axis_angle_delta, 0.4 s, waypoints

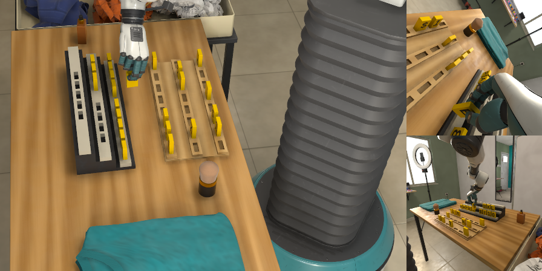R 357 -526 116, 19 -17 -97, 67 74 0, 6, tips 15 36 124, 24 57 126, 7 56 126, -10 42 56, -22 42 51. Base. Camera 1541 267 1322, -64 -30 -71, -48 87 6

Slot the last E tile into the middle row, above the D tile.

position: 2.9 -1.2 1.0; rotation: -0.01 -0.03 -1.00 26.6; gripper: 0.0; thumb: 0.2 1.5 -0.4; index: -0.1 -0.7 -0.3; middle: -0.1 -0.7 -0.4; ring: 0.0 0.0 0.0; little: 0.1 -0.1 0.1
base: 0.0 0.0 0.0
